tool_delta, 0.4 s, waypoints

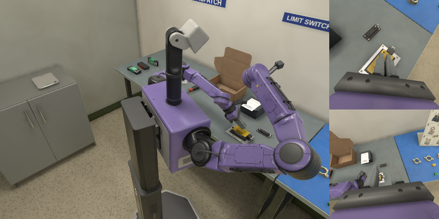R 451 554 807, 62 64 45, 59 0 -80, 31. L 422 865 928, 63 74 -23, -34 0 -94, 8. Base. Camera 942, -1 62 78, 100 2 0

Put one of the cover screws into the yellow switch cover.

R500500500500500500500 L520501530501500500492 B500500501
